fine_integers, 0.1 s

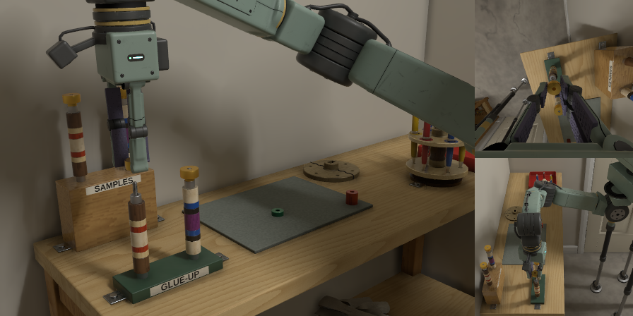R 714 203 183, 0 0 -100, 81 -59 0, 23. Camera 314 702 374, 44 -85 -30, -89 -45 -2
71379,20315,18319,28022,14175,-81,2264

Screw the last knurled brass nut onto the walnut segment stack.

71391,20772,17726,27977,14284,120,0
